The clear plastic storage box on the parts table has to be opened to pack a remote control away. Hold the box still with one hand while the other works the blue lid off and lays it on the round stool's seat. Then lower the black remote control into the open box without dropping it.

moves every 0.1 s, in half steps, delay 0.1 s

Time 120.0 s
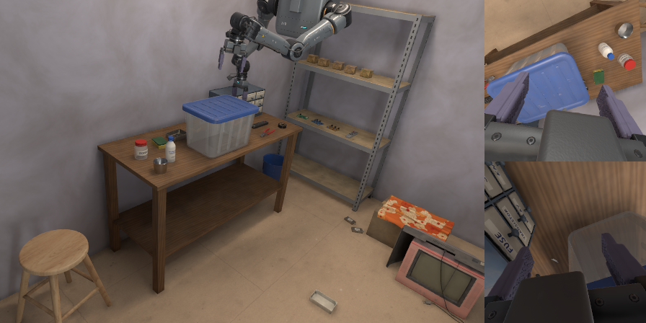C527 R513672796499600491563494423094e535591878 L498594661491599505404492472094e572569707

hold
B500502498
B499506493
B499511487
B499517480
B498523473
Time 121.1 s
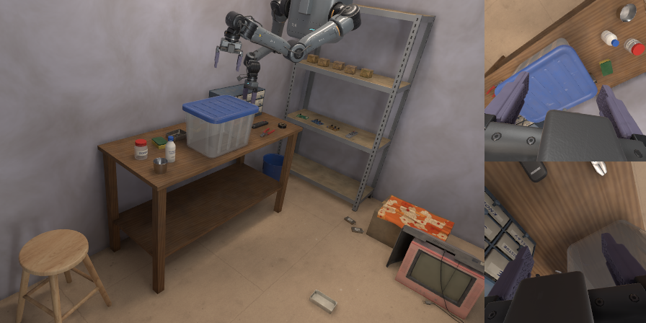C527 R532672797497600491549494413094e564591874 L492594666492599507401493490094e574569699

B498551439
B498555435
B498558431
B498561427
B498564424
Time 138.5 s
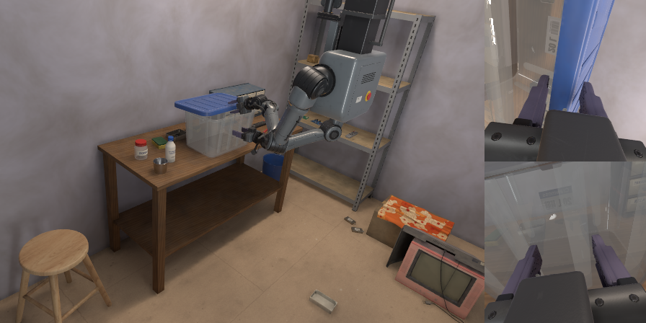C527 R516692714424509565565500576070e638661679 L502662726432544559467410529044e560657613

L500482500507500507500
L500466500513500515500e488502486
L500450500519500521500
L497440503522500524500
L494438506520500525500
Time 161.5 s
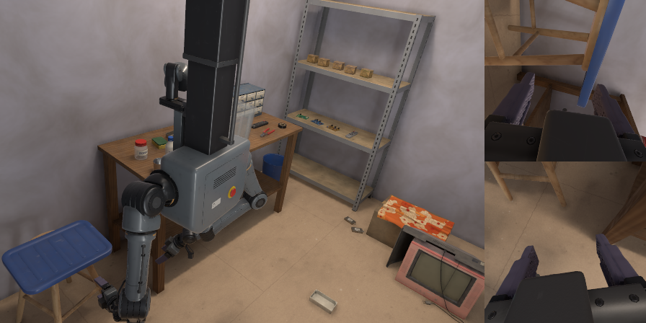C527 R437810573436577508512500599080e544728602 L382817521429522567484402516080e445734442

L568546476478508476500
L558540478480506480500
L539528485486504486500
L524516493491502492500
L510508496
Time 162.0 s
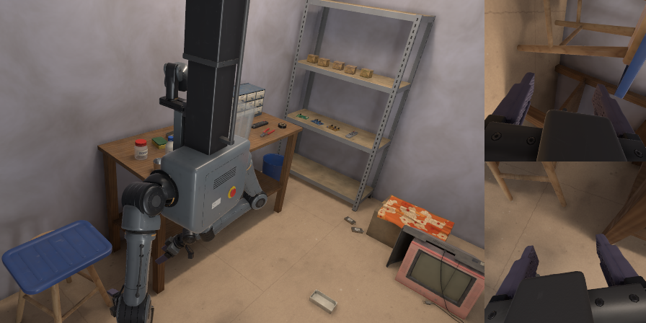C527 R437810573436577508512500599080e544728602 L398827516439546564469411533080e447731433

hold
hold
hold
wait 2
R500496500 L500496500
R500490500e500490500 L500490500e493490499
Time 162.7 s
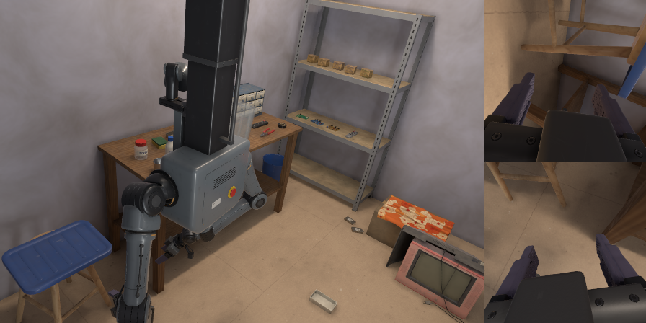C527 R437810573436577508512500599080e544728602 L398828515439547564468412534080e447730432

R500482500e500480500 L500482500e493480502
R500476500e500472500 L499474501e497472503
R500468500e500466500 L501468501e501468501
R500462500e500462500 L501462501e500462500
R500456500e501458501 L500456500e499458496
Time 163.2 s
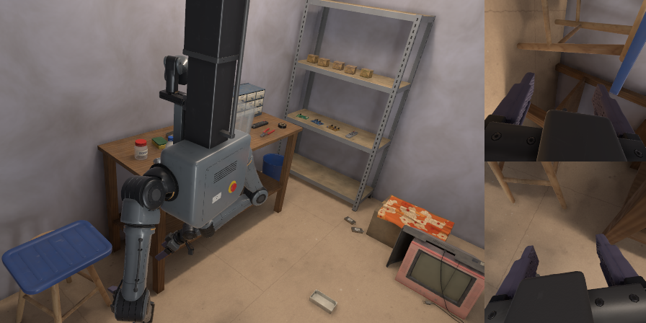C527 R437803573436577508512500599080e545722602 L398821515439547564468412534080e447724432

R500450500e503458503 L499450499e498454490
R500452500e503458503 L500452500e500456492
R500460500e500460500 L500460500e501460499
R501462501e500460500 L500462500e501460501
R500462500e500460500 L501462501e500460500
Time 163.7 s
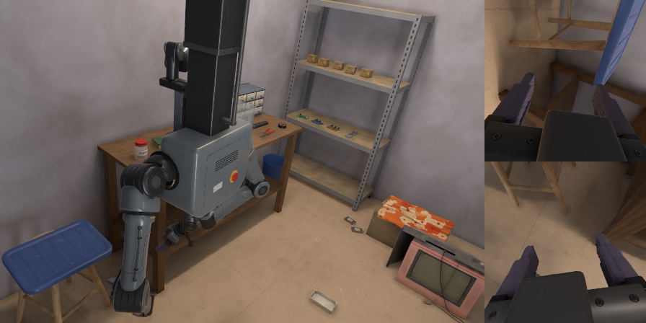C527 R437791573436577508512500599080e545711602 L398808515439547564468412534080e446713431

R500460500e500460500 L501460501e499460499
R500462500e500460500 L500462500e500460500
R500460500e500460500 L499460499e500460500
R500460500e500460500 L500462500e500460500
R500462500e499462499 L500464500e500462500
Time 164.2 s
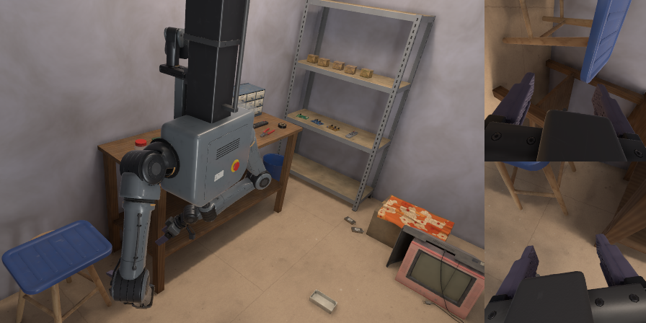C527 R437779573436577508512500599080e545700602 L398797515439547564468412534080e446702431

R500464500e499462499 L500462500e500462500
R500460500e500460500 L500458500e500460497
R500460500e500460500 L500460500e501460499
R500462500e500460500 L500462500e500460500
R500462500e499460499 L500462500e499460501
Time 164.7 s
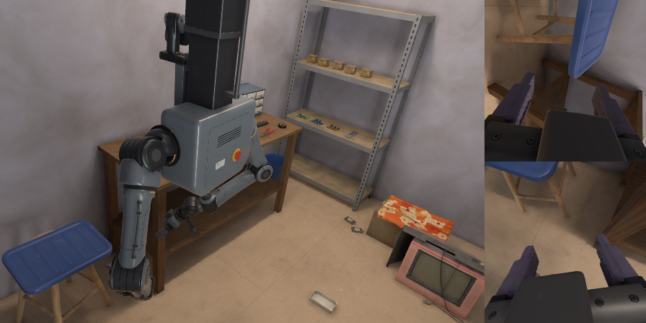C527 R437769573436577508512500599080e545689602 L398786515439547564468412534080e446691431

R500458500e500460500 L500460500e500458500
R500458500e500460500 L500460500e501460499
R500462500e500462500 L500462500e500460500
R500464500e499462499 L500462500e500462500
R500460500e500460500 L500460500e499460499
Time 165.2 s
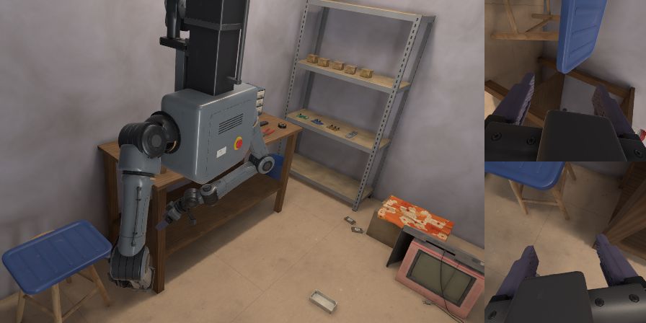C527 R437758573437577508512500599080e545678602 L398775515439547564468412534080e446680431

R500462500e500460500 L500462500e500460500
R500462500e500460500 L499462501e500460500
R500460500e500460500 L500460500e501460499
R500458500e500460500 L500460500e501460499
R500462500e500460500 L500462500e500460500
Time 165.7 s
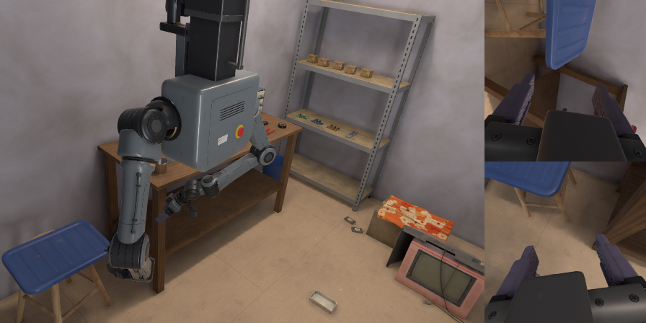C527 R437747573436577508512500599080e545667602 L398764515439547564468412534080e446669431

R500462500e500460500 L500460500e499460499
R500460500e500460500 L500460500e499460499
R500460500e500460500 L500462500e500460500
R500462500e499460499 L500462500e501460501
R500462500e499460499 L500460500e500458500
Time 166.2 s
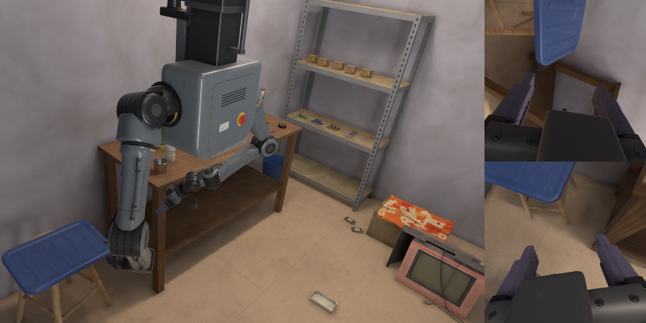C527 R437736573436577508512500599080e545656602 L398754515439547564468412534080e446658431

R500462500e499460499 L500462500e500460500
R500466500e499462499 L500468500e500464506
R500474500e496466499 L500474500e502468510
R500482500e496476499 L501482501e500476506
R500490500e499488499 L500488500e500488500
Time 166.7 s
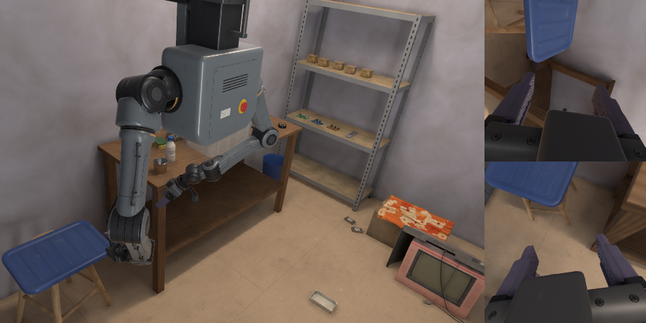C527 R437727573436577508512500599080e545645602 L398745515439547564468412534080e446648432

Le500496497
hold
hold
hold
R500498500 L500500500 B499498501
B498495502
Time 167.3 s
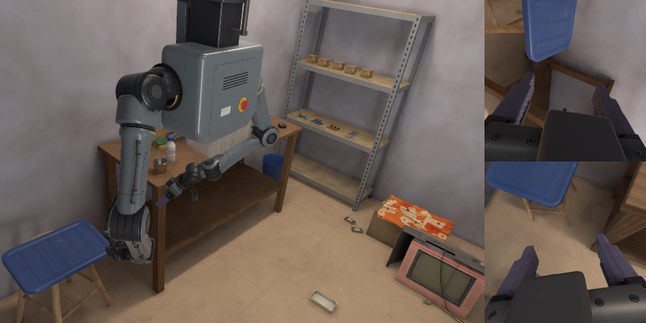C527 R437726573436577508512500599080e544644602 L398744515439547564468412534080e446646432

B496490503
B494486505
B491481506
B489477508
B488472510
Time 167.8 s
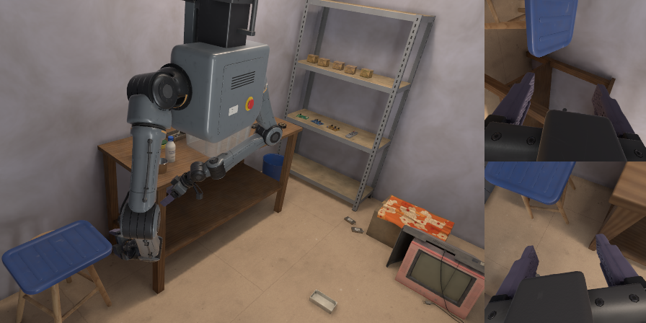C527 R443726577436577507510500599080e549644606 L405744518438547563467412534080e453646436

B486468511
B485465512
B483461514
B481457515
B480453516
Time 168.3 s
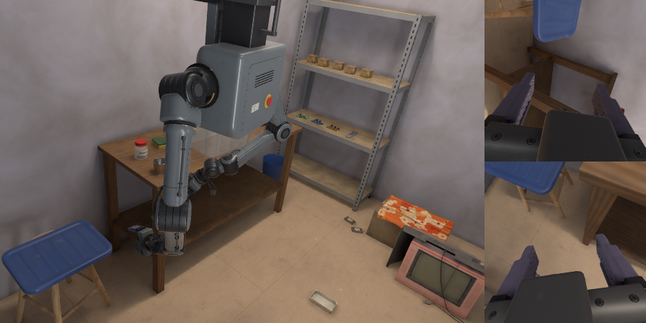C527 R457726587436577503505500600080e561644621 L422744526435547560466412532080e473646446

B479450517
B477448518
B476445519
B475442520
B474439521
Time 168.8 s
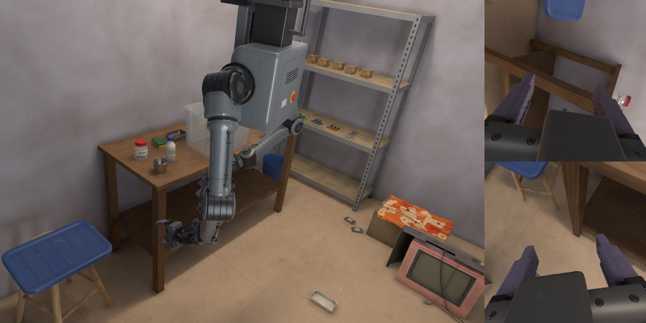C527 R478726603436577499498500600080e579644643 L447744540431547555464412530080e503646463

B474438522
B473437522
B472435523
B472434523
B472433523
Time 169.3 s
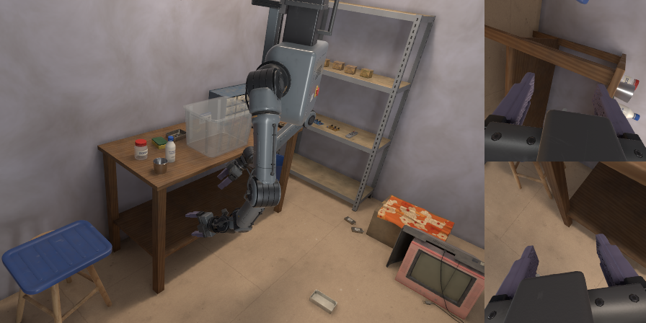C527 R502726625436577494490500599080e598644673 L476744560427547549461412526080e538646487

B471432523
B471433524
B472433524
B472433523
B472434522
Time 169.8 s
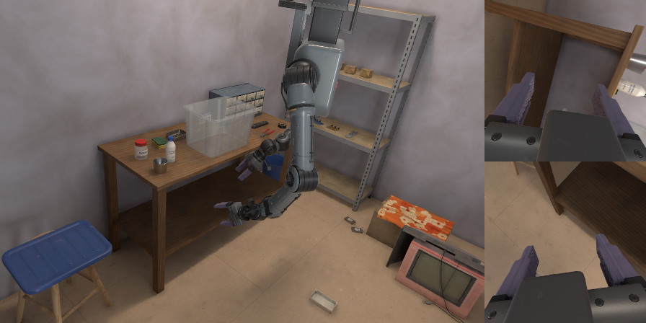C527 R525726650437577488481500598080e616644707 L506744583422547542459412523080e573646516

B472436522
B473437522
B474439521
B475441521
B476443520
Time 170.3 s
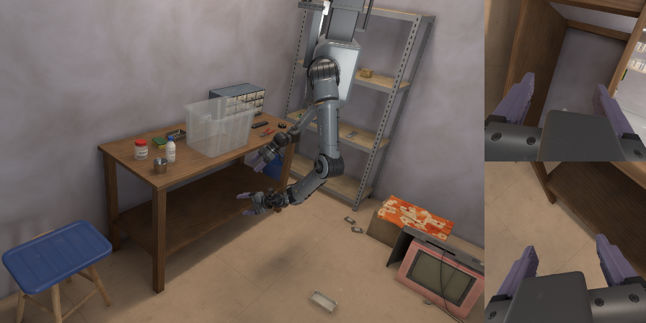C527 R544726676438577483472500596080e631644741 L531744608419547535457412519080e604646547

B477446519
B478449518
B479452517
B480455515
B482459514
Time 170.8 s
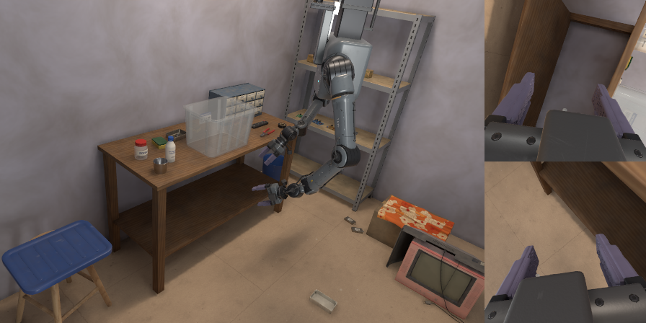C527 R558726698440577478466500594080e640644769 L550744629417547530456412516080e628646574

B484463513
B486466512
B487470510
B489475509
B490479507
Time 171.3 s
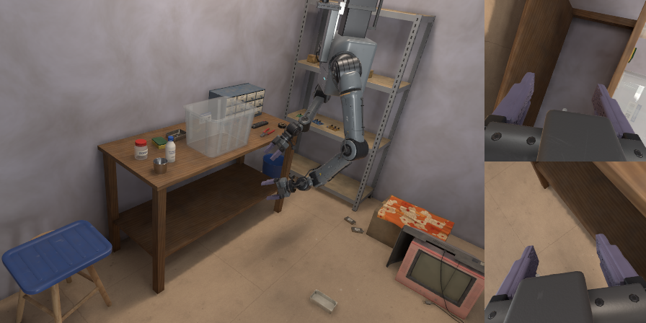C527 R567726714441577476461500592080e646644790 L561744644416547526455412514080e643646594

B492483506
B495488504
B497493503
hold
hold
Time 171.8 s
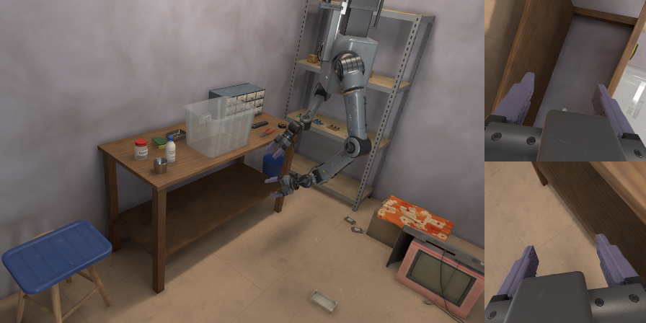C527 R570726719441577474460500592080e648644798 L565744650415547524455412513080e649646602

hold
hold
hold
hold
hold
R499494504500500500494
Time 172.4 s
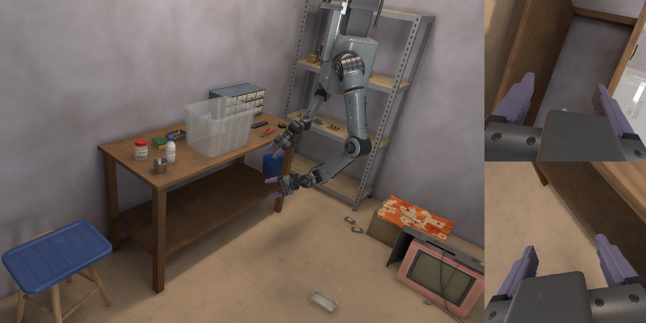C527 R570726719441577474460500592080e648644798 L565744649415547524455412513080e649646602

R499484513501498499500
R496470524503496497500
R495456534503496497500
R494440544503494494500
R492428554504492493500
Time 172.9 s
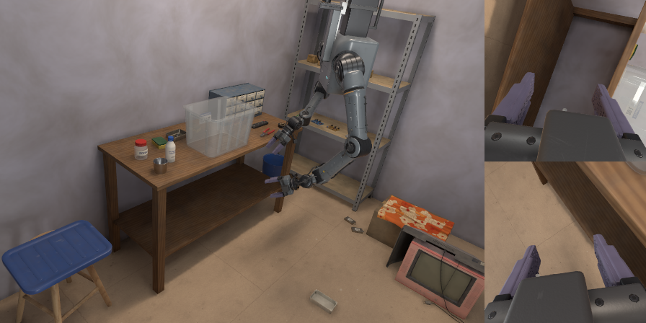C527 R569720724443578474458499591074e647640804 L565744649415547524455412513080e649646602

R492424560504492493500
R492422560504492493500
R491422558506492494500
R490424560506492494500
R490434562506492491500
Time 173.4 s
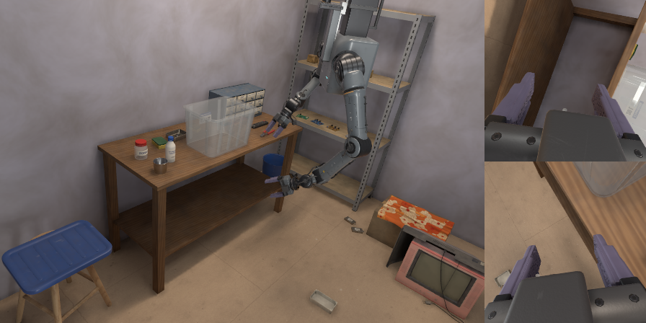C527 R567698739450583474451498587074e642623824 L565744649415547524455412513080e649646602

R490446568506490491500
R488466575506490491500
R489486584506490491500
R487504591507490490500
R486516595507490490500
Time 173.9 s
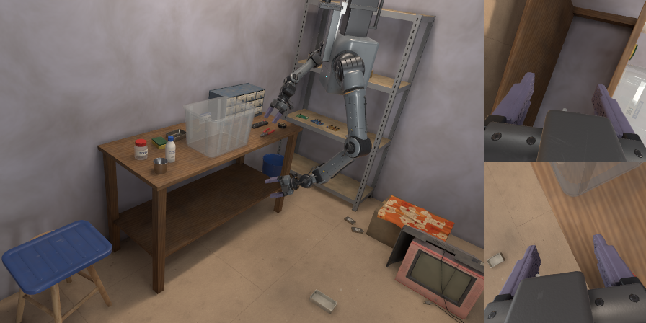C527 R564686759459588475443497582074e632598838 L565744649415547524455412513080e649646602

R484522596507490490500
R486526598507488490500
R486526598506488491500
R486524598506490491500
R486524598507490490500
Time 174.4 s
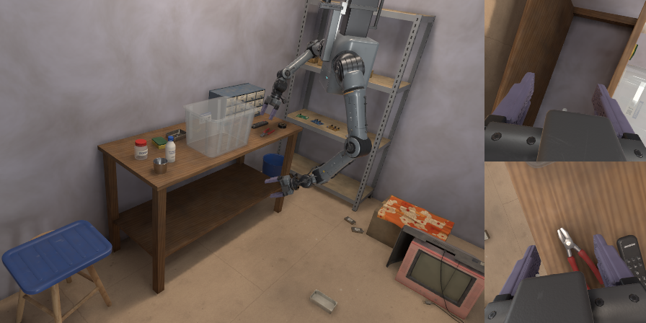C527 R560692786470592477435498576074e629584842 L565744649415547524455412513080e649646602

R484524596507490490500
R486528589508490491500
R488534581507490493500
R490542568506492494500
R491548558504494496500
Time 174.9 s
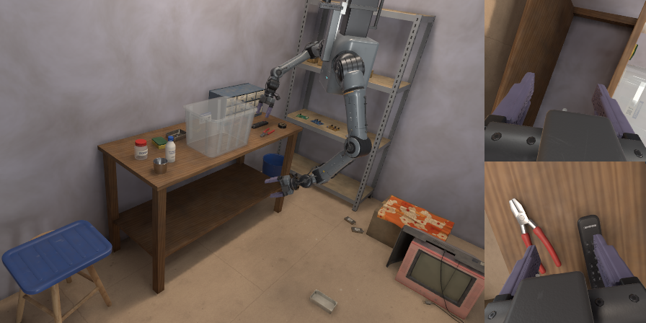C527 R556699812480596480428499569074e628588841 L565744650415547524455412513080e649646602

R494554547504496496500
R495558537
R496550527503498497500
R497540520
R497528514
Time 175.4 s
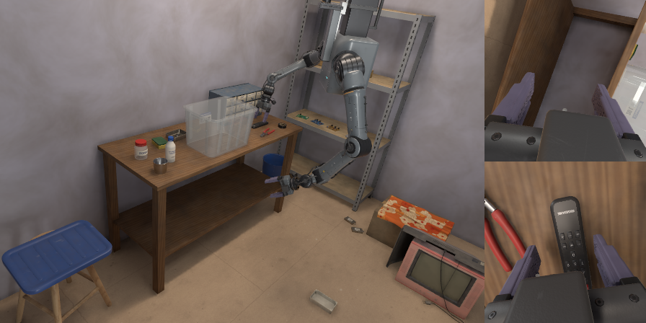C527 R554713824484597482425500566074e625602837 L565744649415547524455412513080e649646602

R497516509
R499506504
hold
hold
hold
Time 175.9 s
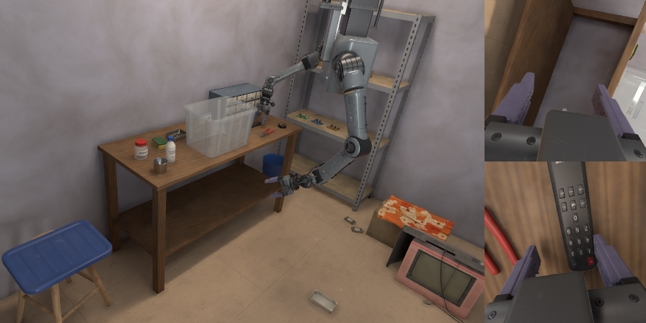C527 R554718826484597482425500566074e624605835 L565744649415547524455412513080e649646602

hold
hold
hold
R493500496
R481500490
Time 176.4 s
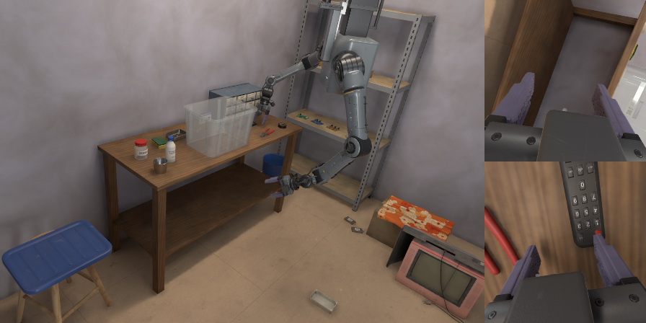C527 R554718826484597482425500566074e624605835 L565744649415547524455412513080e649646602

R466500484
R456500477
R447500471
R444500471
R444500471
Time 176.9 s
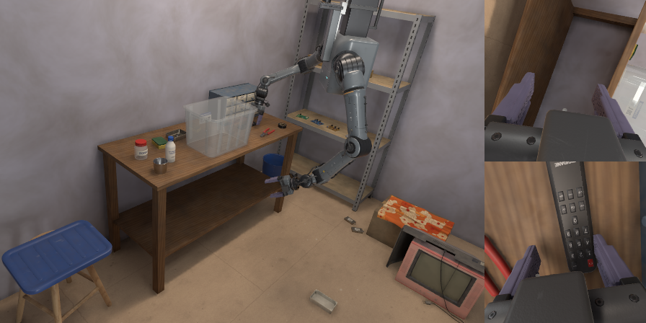C527 R542718820484597482425500566074e618611831 L565744649415547524455412513080e649646602

R449500472
R464500479
R479500488
R490500496
hold
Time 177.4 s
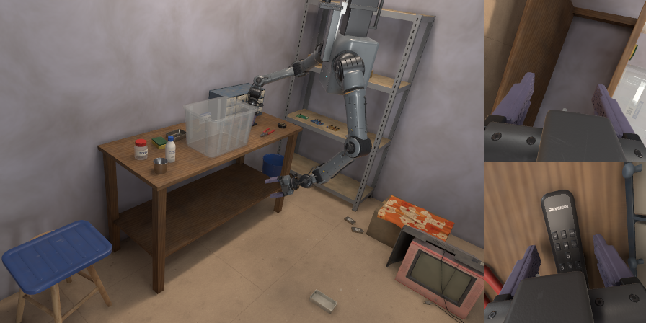C527 R532718815484597482425500566074e609616826 L565744649415547524455412513080e649646602

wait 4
R501500501
hold
hold
hold
R499502499
R499508499
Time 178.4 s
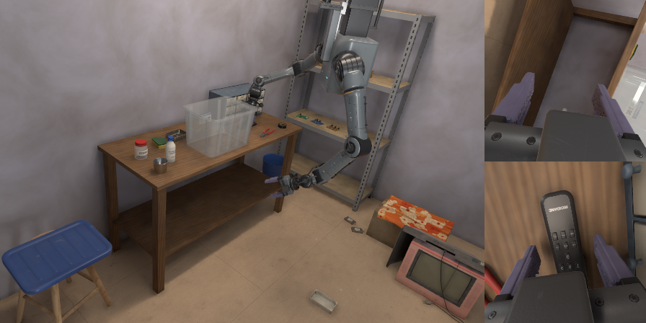C527 R532718815484597482425500566074e609616826 L565744649415547524455412513080e649646602

R500510497
R500510497
R500512500
R500512500500498500500
R501512499
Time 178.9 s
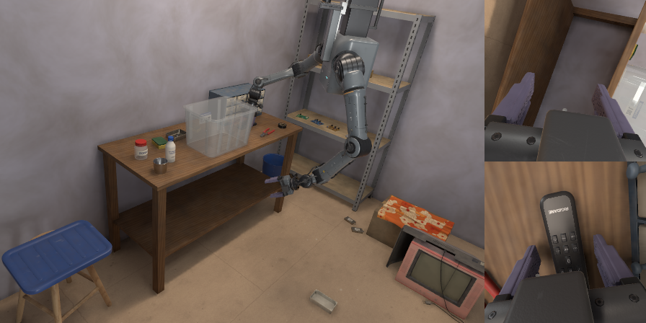C527 R532720814484597482425500566074e608618825 L565744649415547524455412513080e649646602

R500512497
R500510497
R499506499
R500504500
hold
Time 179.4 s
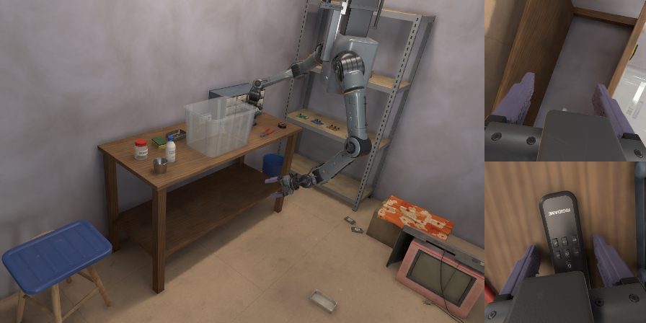C527 R532723814485597482424500565074e607619823 L565744649415547524455412513080e649646602

R501500501501500499460
R500500500500500500460
R500500500500500500460
hold
hold
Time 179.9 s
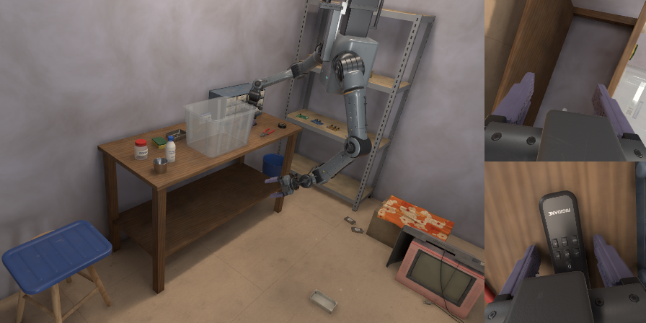C527 R532723814485597482424500565074e607619823 L565744649415547524455412513080e649646602

R499500501500500500460
R499500501500500500460
R500500500500500500490
R500500500500500500490
R500500500500500500490
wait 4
R499490499
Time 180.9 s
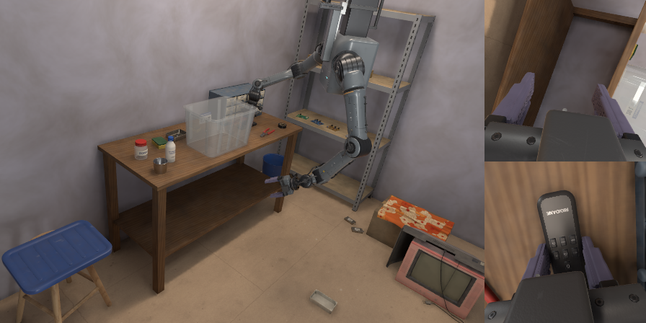C527 R532723814485597482424500565045e607619823 L565744649415547524455412513080e649646602

R499476499
R499456499
R500436497
R497416494500502500500
R494404492
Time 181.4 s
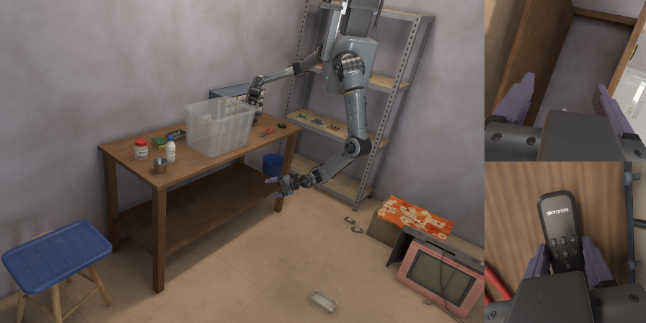C527 R532714813485597483424500565045e609615827 L565744649415547524455412513080e649646602

R493398490499502499500
R491398489499504499500
R491398486500506500500
R491398486500506500500e496448521
R491398486499504499500e490436521
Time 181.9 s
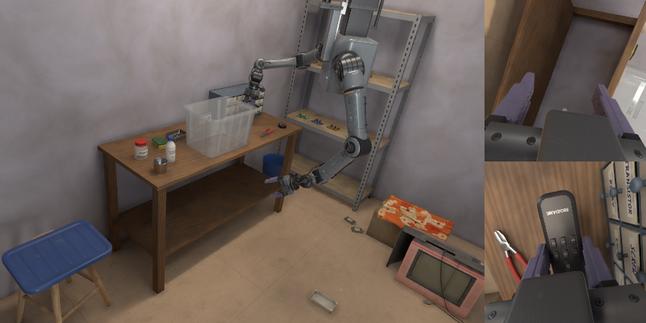C527 R530686810484597483427499568045e611604833 L565744649415547524455412513080e649646602

R491398486499504499500e488436519
R490404482500506500500e487444513
R487412476500506500500e485454507
R480428464499506499500e469470498
R471446450499506499500e457486489
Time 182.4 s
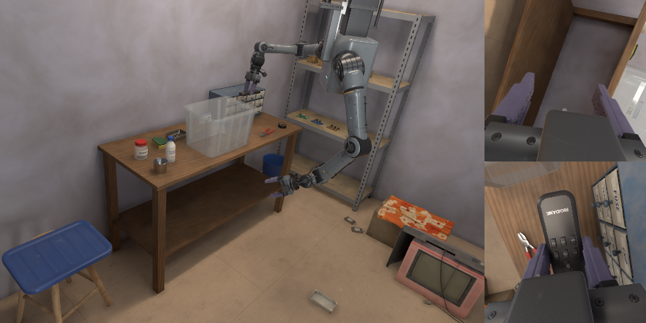C527 R527659805483597484431499572045e608588838 L565744649415547524455412513080e649646602

R462470430500508500500e443492481
R458488417500508500500e435488476
R453494410500508500500e427486469
R451498410500508500500e423484462
R452500409499508501500e424480457
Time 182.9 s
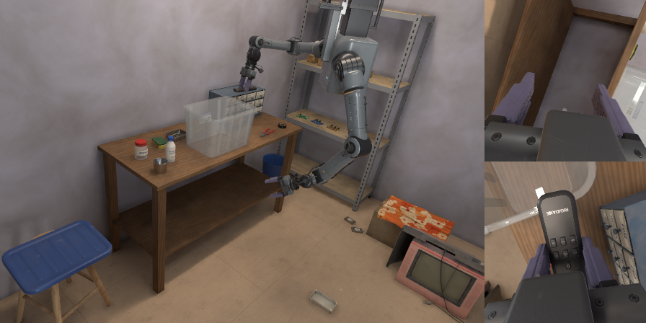C527 R517651786482597485436500577045e592584832 L565744649415547524455412513080e649646602

R452498409499508501500e424472452
R452498409500508500500e427470446
R452500409500508500500e428468439
R453500410500508500500e431474433 Le501502499
R453498410500508500500e434474427
